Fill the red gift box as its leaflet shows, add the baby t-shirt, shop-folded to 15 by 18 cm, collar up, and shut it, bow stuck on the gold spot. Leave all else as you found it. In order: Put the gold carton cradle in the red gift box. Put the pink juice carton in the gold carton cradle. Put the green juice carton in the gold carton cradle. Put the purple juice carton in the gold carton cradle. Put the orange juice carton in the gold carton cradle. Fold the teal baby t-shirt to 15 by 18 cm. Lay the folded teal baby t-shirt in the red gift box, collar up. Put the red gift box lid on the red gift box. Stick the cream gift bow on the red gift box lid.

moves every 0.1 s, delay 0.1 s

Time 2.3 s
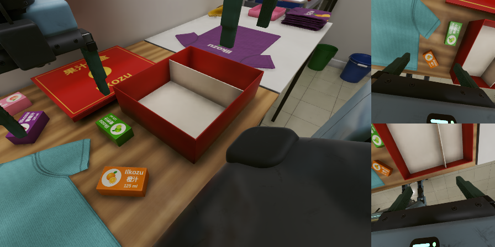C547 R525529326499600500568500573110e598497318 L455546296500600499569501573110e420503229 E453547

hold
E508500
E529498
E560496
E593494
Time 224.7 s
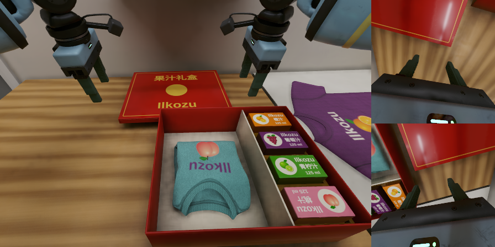C543 R540564354496599513494486599070e592524291 L445566347502599514506514401068e396526281 E497543

R496530511e494511505 L502531512
R496529508 L503529509e504509504
R496524504 L504524505e503509504
R496520501 L504519502e501508502
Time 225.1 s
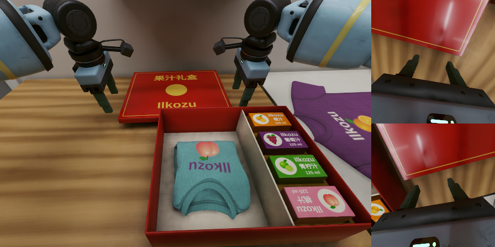C543 R538577358497599513494486599070e590529293 L446578352502599514506514401068e398532283 E497543

R495514500 L505515500
R494509500 L505509500
R494505500 L505505500
R495502500 L505502501
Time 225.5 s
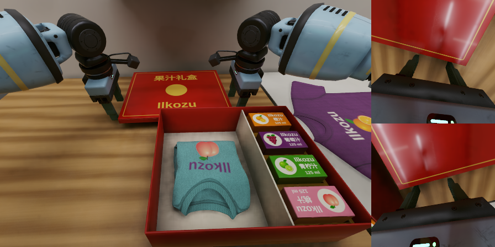C543 R536582359496599514494486599070e589531294 L448584352502599514505514401068e399533284 E497543

R497500500 L504500501
R498500499 L503500500
hold
hold
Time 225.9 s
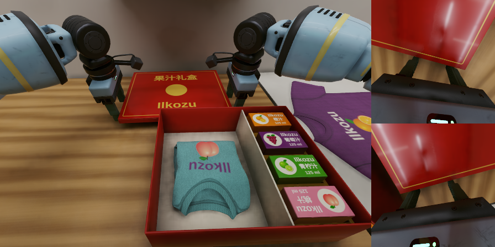C543 R534583358496599514494486599070e588531294 L449584352502599514506514401068e400534284 E497543

hold
R499500500 L500500500
L501500500
R498501500 L502500500
R497501500
hold
L502500500
hold
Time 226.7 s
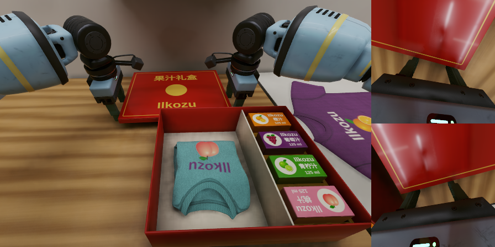C543 R534583358497599514494486599070e588532294 L450584352502599514506514401068e400534284 E497543

hold
R498498500 L502498500
R498496500 L502496500
R498493500 L502493500
R498491500 L502491500
R498489500 L502489500
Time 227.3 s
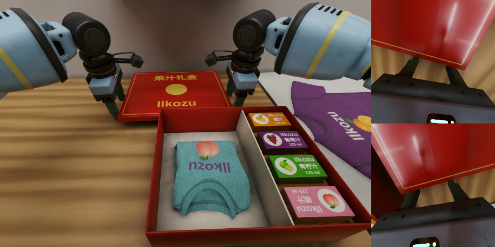C543 R534580358497599514494486599070e588531294 L450582352502599514505514401068e400533284 E497543

R498488500 L502488500
R498489500 L502488499
R498490500 L502490499
L502494500
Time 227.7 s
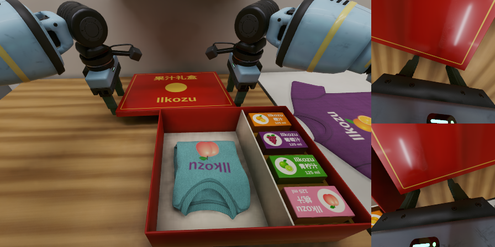C543 R534576358497599514494486599070e587529294 L450577352502599514505514401068e401531284 E497543

hold
hold
R499502497 L503502497
R499505495 L503505495
R499509493 L503509493
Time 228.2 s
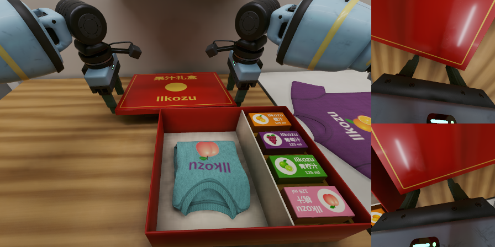C543 R534576358497599514494486599070e588529294 L450577352502599514505514401068e401531284 E497543

R498511493 L502511493
R498511494 L502511494
R498510495 L502510496
R499509497 L502508498
